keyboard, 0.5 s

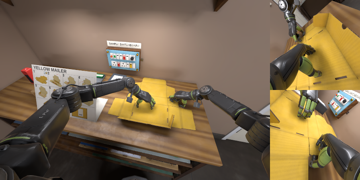R 286 590 473, -9 99 8, -80 -12 59, 25, tips 15 19 106, 16 74 108, 6 44 74, -10 40 66, -21 39 59. L 63 572 435, 0 100 1, -100 0 6, 79, tips 11 -1 124, 21 -96 126, 4 -95 124, -12 -97 122, -28 -97 106. Base. Head 12 43. Camera 588, 0 69 73, 100 0 0

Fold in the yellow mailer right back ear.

R> a3 w1 x1 thumb 2 0 0 L> z4
